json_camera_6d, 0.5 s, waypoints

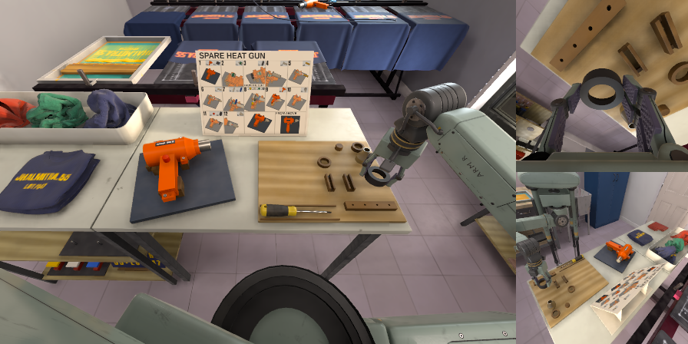R 349 7 585, 9 54 84, -74 -52 42, 60. Base. Head 20 50. Camera 536, 0 -64 -77
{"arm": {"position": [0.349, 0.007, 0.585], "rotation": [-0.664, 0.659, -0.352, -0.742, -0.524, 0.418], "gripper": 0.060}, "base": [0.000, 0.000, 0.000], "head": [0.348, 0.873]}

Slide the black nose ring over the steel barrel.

{"arm": {"position": [0.209, -0.038, 0.599], "rotation": [-0.491, 0.269, -0.829, -0.760, -0.597, 0.257], "gripper": 0.053}, "base": [0.000, 0.000, 0.000], "head": [0.349, 0.873]}
